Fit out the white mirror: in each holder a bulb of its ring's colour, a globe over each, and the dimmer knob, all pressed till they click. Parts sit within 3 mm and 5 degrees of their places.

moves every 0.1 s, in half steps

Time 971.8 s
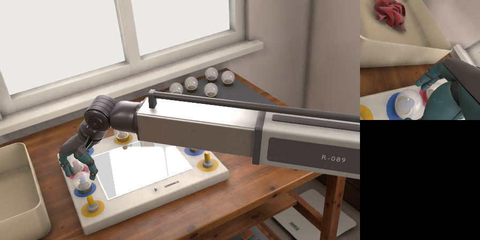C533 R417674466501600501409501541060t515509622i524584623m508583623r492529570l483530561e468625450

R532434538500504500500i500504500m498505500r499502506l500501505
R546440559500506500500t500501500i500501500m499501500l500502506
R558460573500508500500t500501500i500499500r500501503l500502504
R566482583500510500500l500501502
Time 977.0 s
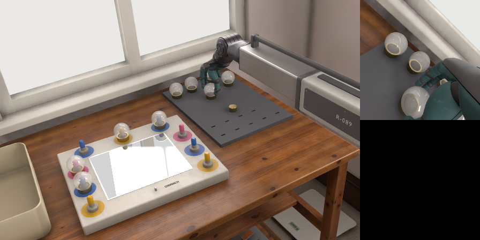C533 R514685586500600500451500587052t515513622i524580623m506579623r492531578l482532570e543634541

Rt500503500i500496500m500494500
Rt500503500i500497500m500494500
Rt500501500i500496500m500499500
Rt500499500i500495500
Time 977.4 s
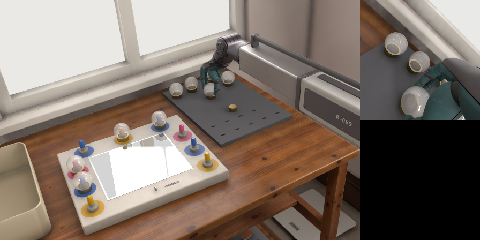C533 R514685586500600500451500587048t515514622i524577623m506576624r492531578l482532570e543634541

Ri500494500
Rt500505500i500497500m500496499
Rt501515498i499495499m500492498r500499497l501500498
Rt501523495i499491498m500489497r500499496l501499496
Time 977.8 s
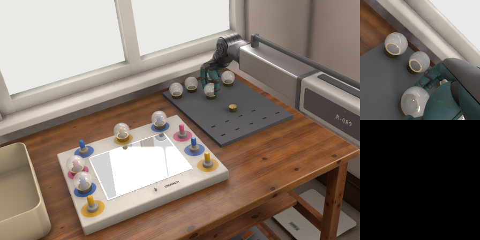C533 R514685586500600500451500587045t515515622i524575623m506575623r492531577l482532569e543634541

Rt502523495i499489498m499489497r500499496l502499496
Rt501523495i499488499m499487497r500499496l502499496
Rr500499496l502500496
R500498500i498488498r500499496l501499496
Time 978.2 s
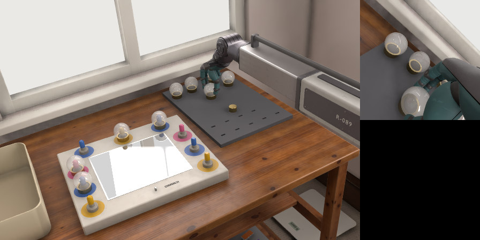C533 R514685586500600500451500587044t515515622i524574623m506574623r492530572l484531563e543634541

R498490500r500499496l501499496
R498478498r500499496l500500497
R496460489m500488496r500499496l500500498
R490446476500498500500r500499496l500500498
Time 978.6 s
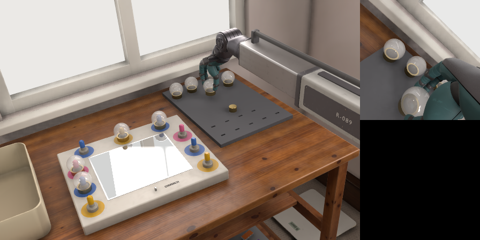C533 R513678584500600500451500587044t515515622i523574623m506574623r492528568l484530559e542630540

R480442454500494500500
R471444434500492500500m500489497r500500497l500501499
R466458417500488500500
R462470410500486500500
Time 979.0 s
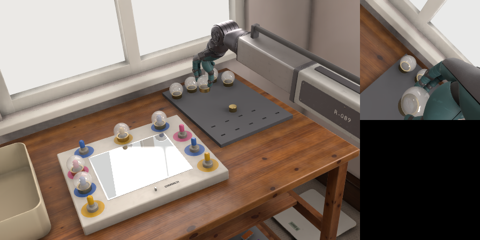C533 R507668569500600501445499583044t515515622i523574623m506574623r492528566l483531557e539621528

R462482408498484500500r500500497l501500500
R460486405498482500500
R460488405500482502500
R460488405500482502500
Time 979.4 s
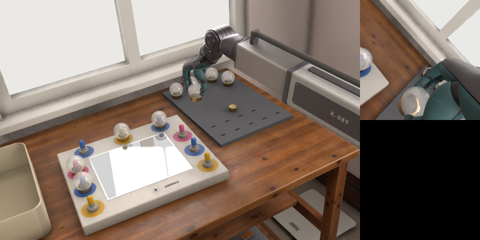C533 R500665551500600501436499577044t515515622i523574623m506574623r492528564l483531557e535618512

R460488407498484500500
R462490408498486500500
R463494412498486500500
R466498419498488500500
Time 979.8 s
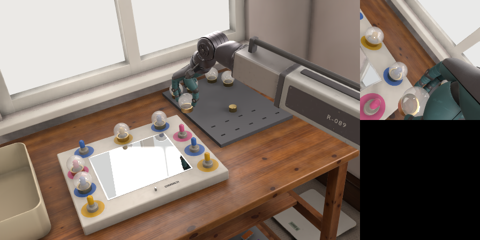C533 R491663529500600501427500568044t515515622i523574623m506574623r493528564l484531557e531617496

R471504434498492500500
R479510449
R485514469
R493516484
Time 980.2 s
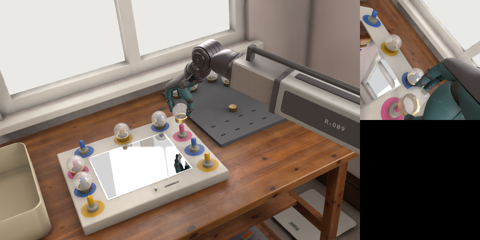C533 R486665519500600500425500567044t515515622i523574623m506574623r493528564l484531557e528618487

R499510496500498502500
hold
hold
R500500502
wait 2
R500500502
hold
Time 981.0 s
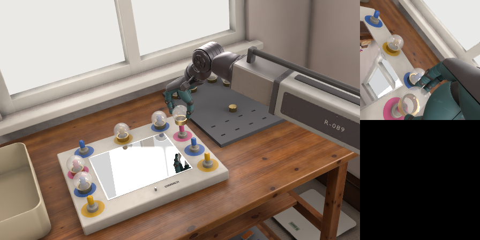C533 R486666519499600500425499566044t515515622i523574623m506574623r493528564l484531557e528619486

hold
R502500502
hold
R500500502
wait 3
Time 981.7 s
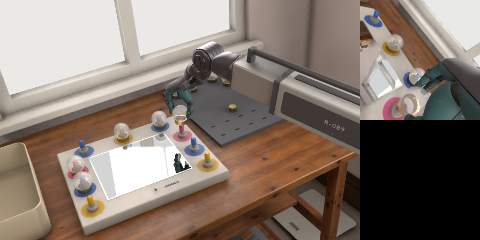C533 R486666519499600500425499566044t515515622i523574623m506574623r493528564l484531557e528619486

R499516504498500500500t502536488i499482497m500482494r499501499l500500502
R497532506t505549477i498474493m500474489
R497540506t505550477i497473493l500500501
R498540502t506550476i496471492m499472488
